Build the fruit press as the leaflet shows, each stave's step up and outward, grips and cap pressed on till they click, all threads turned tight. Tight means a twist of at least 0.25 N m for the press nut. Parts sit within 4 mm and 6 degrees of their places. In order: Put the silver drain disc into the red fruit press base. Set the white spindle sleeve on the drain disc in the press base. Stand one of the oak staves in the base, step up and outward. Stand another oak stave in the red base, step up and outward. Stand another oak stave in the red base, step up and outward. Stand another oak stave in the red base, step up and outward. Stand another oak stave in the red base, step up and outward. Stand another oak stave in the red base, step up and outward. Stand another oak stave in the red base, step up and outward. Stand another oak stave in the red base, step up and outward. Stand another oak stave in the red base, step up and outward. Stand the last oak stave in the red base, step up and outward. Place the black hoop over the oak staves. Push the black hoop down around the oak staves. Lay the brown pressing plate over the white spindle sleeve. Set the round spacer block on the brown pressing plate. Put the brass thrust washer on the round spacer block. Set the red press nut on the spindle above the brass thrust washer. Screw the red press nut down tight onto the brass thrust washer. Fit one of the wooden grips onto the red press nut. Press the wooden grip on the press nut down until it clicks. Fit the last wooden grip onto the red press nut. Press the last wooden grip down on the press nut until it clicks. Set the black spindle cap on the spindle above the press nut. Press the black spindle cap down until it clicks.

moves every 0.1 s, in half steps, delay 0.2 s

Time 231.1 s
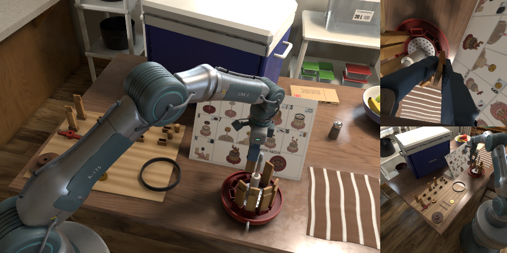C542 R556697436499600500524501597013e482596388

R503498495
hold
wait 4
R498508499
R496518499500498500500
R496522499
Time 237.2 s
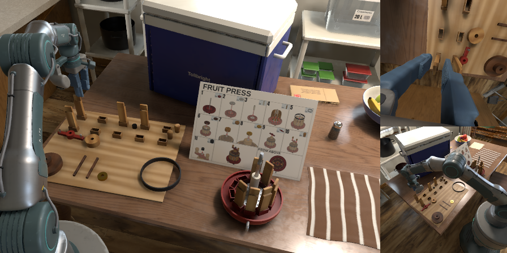C542 R393694515501600499469499405027e403599426

R492502502
hold
hold
hold
hold
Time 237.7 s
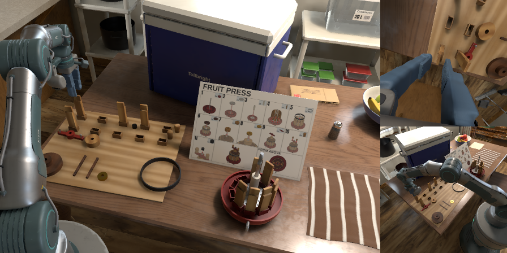C542 R386696518500600500481500402027e400603428

hold
R505498497
hold
hold
R502496498
hold
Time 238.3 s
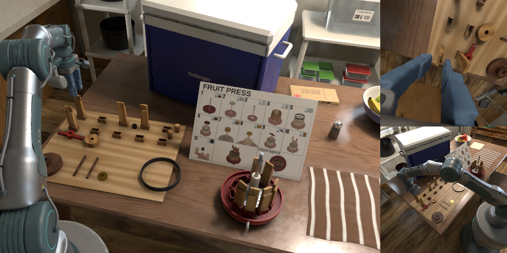C542 R387696518500600500480500402027e400602428

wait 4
R502514498
R502532500
R502548500498500500500
R502550500
R502548498
R502538498
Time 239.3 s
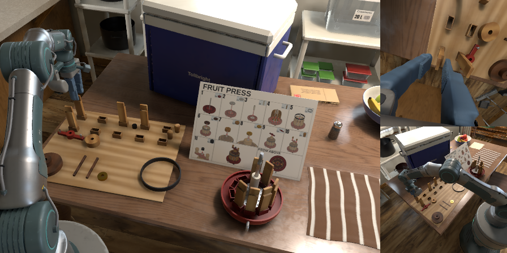C542 R387702518500600499480499402027e400605430

R502526500
R502516500
R502506502
hold
hold
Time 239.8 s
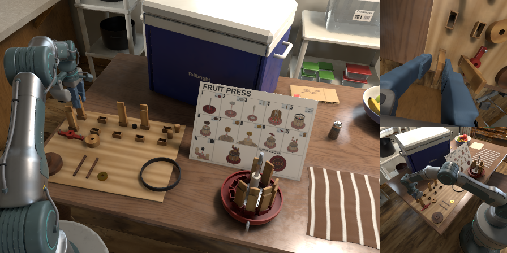C542 R387712518500600499480499402027e400610432

R501496496500500500473
hold
hold
hold
hold
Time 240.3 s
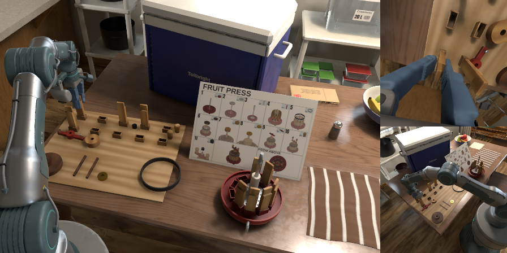C542 R387713519500600499480499402017e400610432

hold
R502474498
R502450498
R504428497502502500500
R511424492
R528434478500506500500
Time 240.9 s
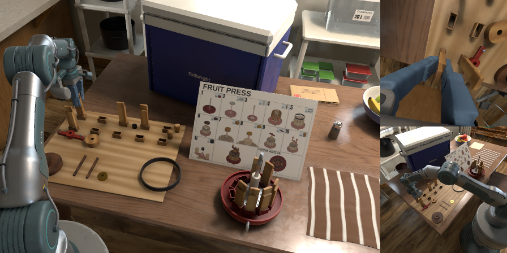C542 R387708519500600499480499402013e400608431

R551452462498512500500
R578466447498520500500
R597474434500524500500
R603480427500526500500
R605486425499526498500
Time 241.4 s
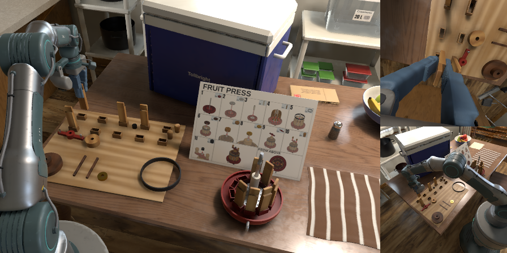C542 R397694512500600499472499404013e406595424

R606490426497526499500
R607492426497526499500
R606494426499526498500
R604496425499526498500
R604496425499526498500
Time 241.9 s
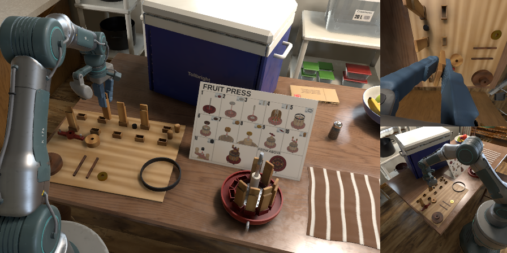C542 R425691493499600499450499414013e419580410

R606496425499526498500
R605498426499526498500
R605500426500526500500
R604500426500526500500
R605500426499526499500
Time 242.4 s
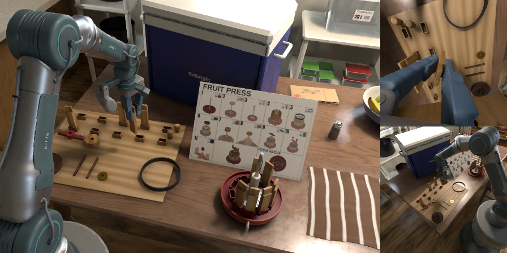C542 R452691474499600499431499428013e430573399

R605502426500526497500
R603504425500526497500
R603504425498526499500
R605504426498526499500
R605504426499526497500
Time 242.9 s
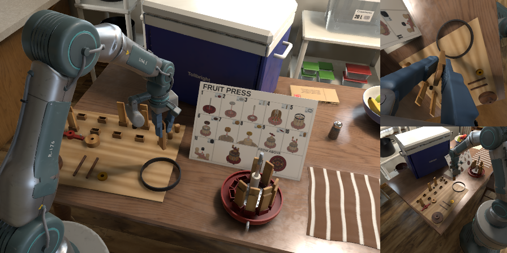C542 R480692455499600500415499447013e442570389

R604504426499526497500
R603506425499524497500
R605508427499524497500
R604508427499526497500
R601510429498526499500
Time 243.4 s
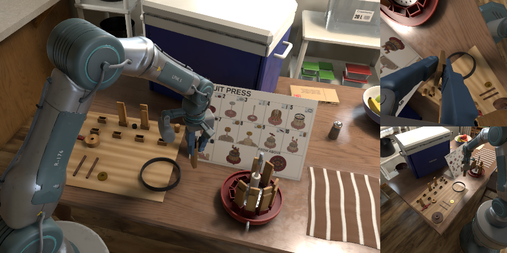C542 R507694436499600500405499468013e454572382

R591510435498522498500
R577512443498520498500
R556510459500514498500
R537510474500510498500
R517504487
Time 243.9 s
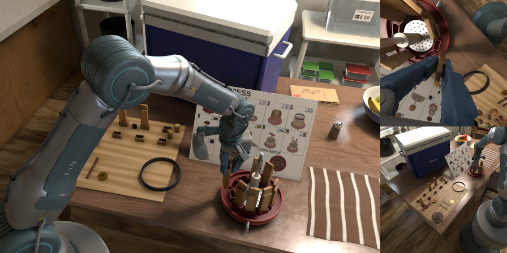C542 R533697418499600499401499489013e468577377

hold
hold
hold
hold
hold
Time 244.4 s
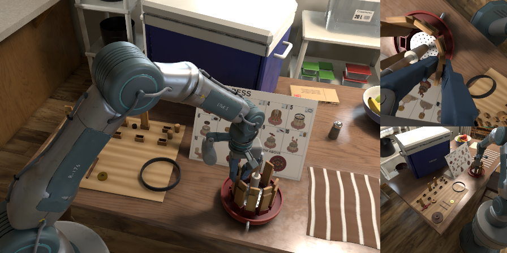C542 R538699415499600499400499494013e471579376

R496498500
R494498500
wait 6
R498506498
R496516498502500502500
R496522498
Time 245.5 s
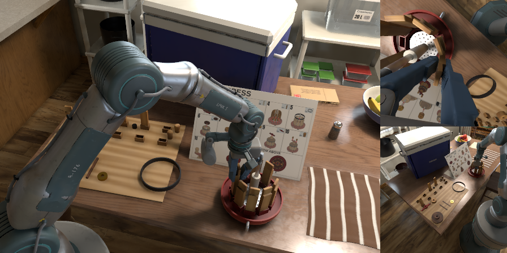C542 R537699415499600500400499493013e471579376

R498522496
R498524498
R496524498
R496514498
R498502498
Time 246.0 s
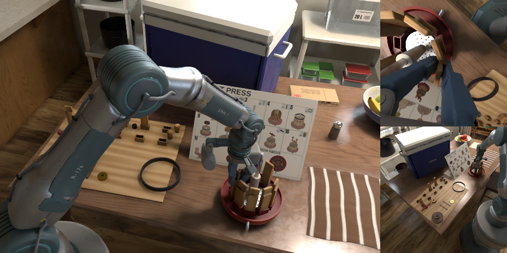C542 R537705415498600500400498494013e473581377

hold
hold
R498496498500500500514
hold
hold
hold
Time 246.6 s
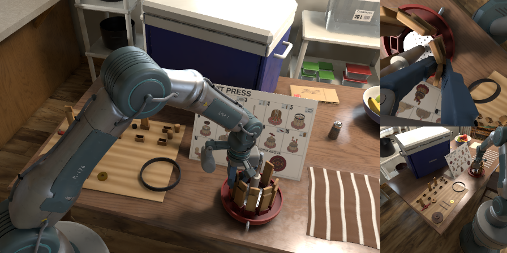C542 R537707415498600500400498493013e474582377

R498494500
R496476500
R496452498
R496422498
R498404498
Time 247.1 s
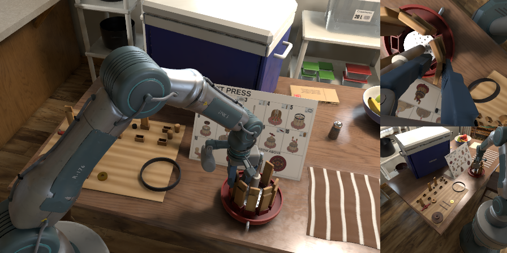C542 R537705415498600500400498493027e473581377

R494404502500498500500
R484420507500496500500
R459444521500490500500
R433464535500484500500
R409480550500478500500
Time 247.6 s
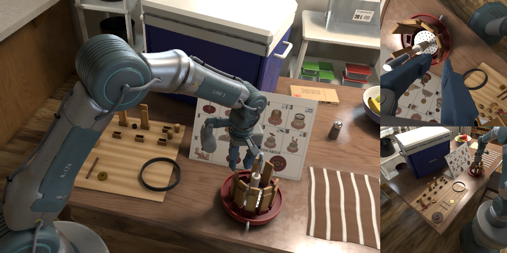C542 R536684416499600500400499492027e465573373

R394488557500474500500
R386496561500472500500
R383500562500472500500
R383504562499472502500
R382506561501472503500
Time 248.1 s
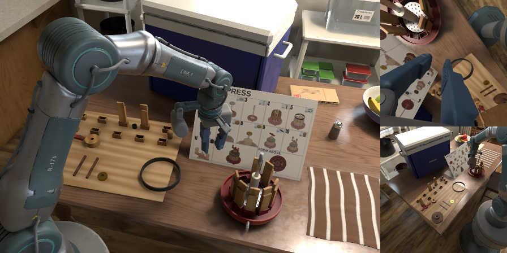C542 R515679427499600500403499475027e451567375

R382508563501472503500
R383508563502472501500
R384510563502472501500
R385510562502472501500
R383512562501472503500
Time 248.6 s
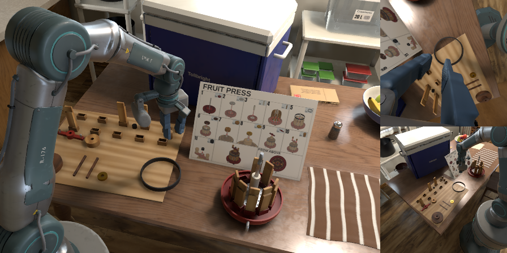C542 R482681445500600499414499449027e438564380

R382514562500472503500
R383514564502474501500
R383514563501474501500
R384514562501472501500
R384516562501472501500
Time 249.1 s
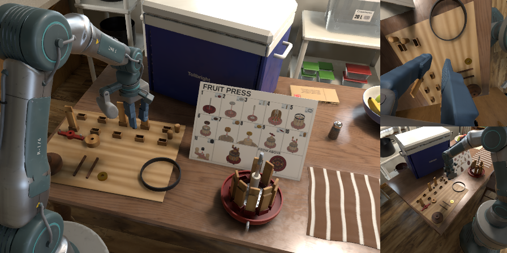C542 R452685462500600499430499429027e428566388

R383516562501472502500
R385516562501472502500
R386516563501472502500
R386518562501472502500
R386518562501472502500
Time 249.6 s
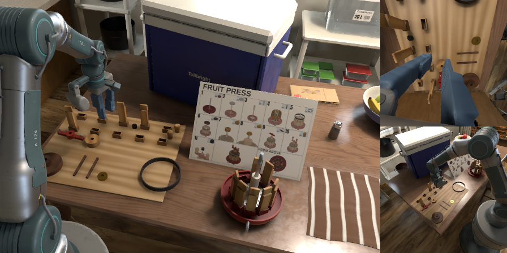C542 R422689478501600499450499414027e417572400

R387518560501472502500
R397516556501476502500
R413514548503480501500
R437510535503484503500
R458506523503490503500
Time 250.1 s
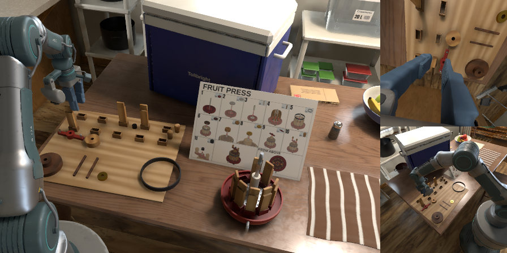C542 R393694494501600498473499404027e404582412

R482502510500496502500
R496500503
R502498500
hold
hold
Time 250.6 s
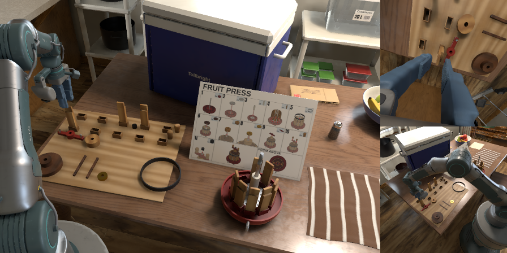C542 R383696500500600499481499402027e399588417

hold
R504496497
R505496497
hold
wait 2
R502498498
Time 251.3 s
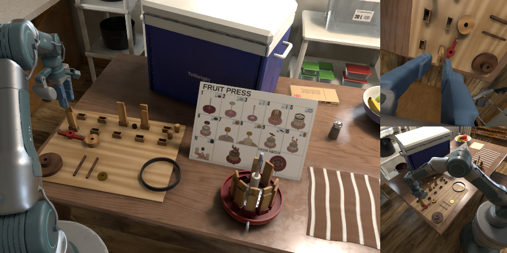C542 R383696499500600499480499402027e399588417

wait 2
R502514500
R502532500
R504548499502498500500
R504550501
R502548500
R502540498
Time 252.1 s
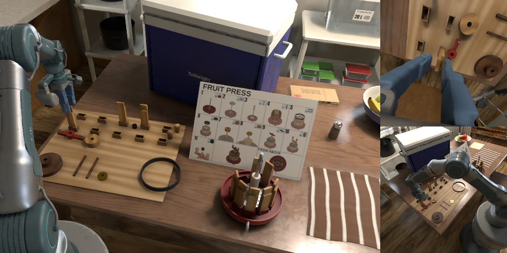C542 R383704500500600499481499402027e399590419

R502528498
R502516500
R502506502
hold
hold
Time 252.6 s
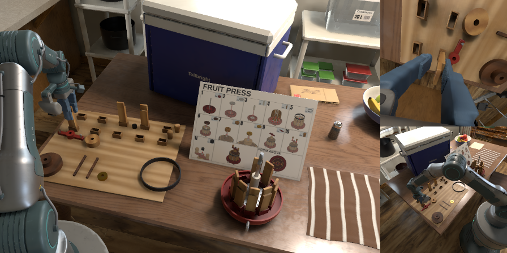C542 R383713500500600500481500402027e398594422

R502496498500500500473
hold
hold
hold
R502498498
hold
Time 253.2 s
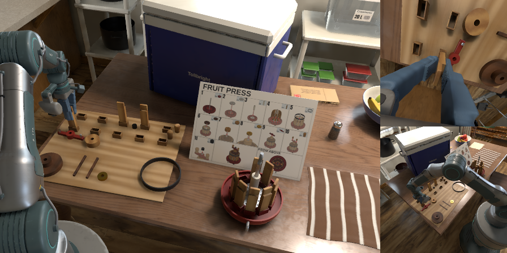C542 R384713500500600499481500402013e398595422

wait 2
R502476498
R502452498
R504428497500502502500
R510424498500504502500
R532434496500510500500
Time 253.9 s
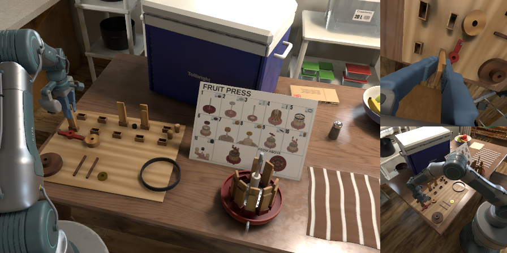C542 R384708500500600500481500402013e398593421

R556452492500516500500
R585466486500524500500
R609476481500532500500
R620480476500538500500
R623484473500538500500
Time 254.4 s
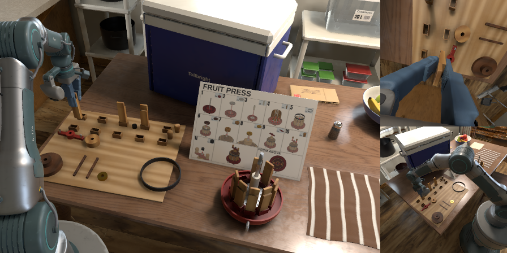C542 R394694499500600500470500405013e405585415

R623488469499538498500
R622492467499540498500
R621494465499540498500
R620496462499540498500
R618496457499540499500
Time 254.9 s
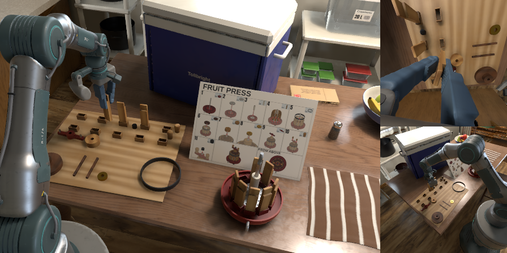C542 R426691492499600500439499421013e419579409

R618498454500540500500
R616498453501538498500
R614500448500538497500
R612500446498540499500
R611500444498540499500
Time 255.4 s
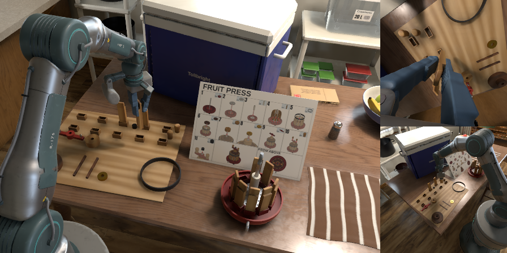C542 R458691482499600500415499448013e433577404

R610502439501540498500
R607504437501540498500
R605502434500540498500
R603504433498540498500
R601504430498538498500
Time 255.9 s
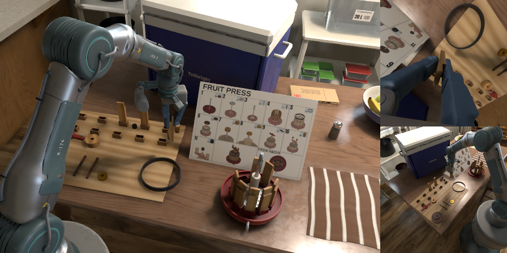C542 R487692467499600501402499482013e446577397

R600506426498538500500
R599506423500538500500
R598508422500540498500
R593508419500538498500
R588508420499536498500
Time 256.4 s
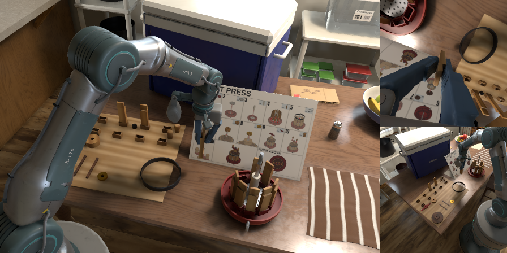C542 R514694449498600500402498518013e460579390

R576510427499532498500
R563512439499528498500
R545510456499520498500
R527508469499512498500
R511504484499506498500
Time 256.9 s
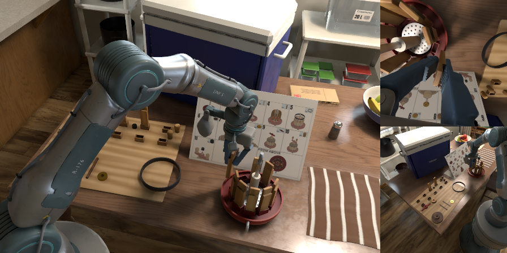C542 R537697430499600501412498548013e471582383

hold
hold
hold
hold
hold
R494496499
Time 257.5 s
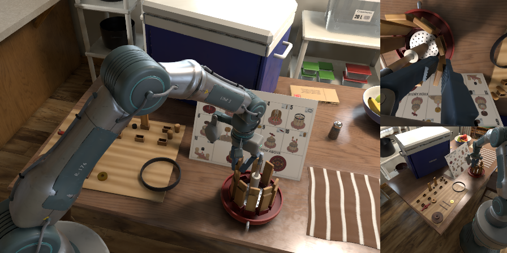C542 R541699426499600500415499553013e473584381

R493496500
hold
hold
R499496498
hold
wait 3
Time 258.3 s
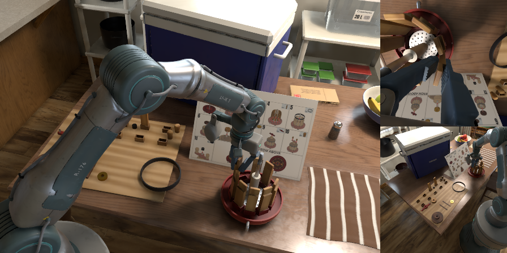C542 R540699426499600500415499553013e473583381

R498508497
R497518495501500502500
R497522495
R498522497
R497524499
R497522499
R497512499
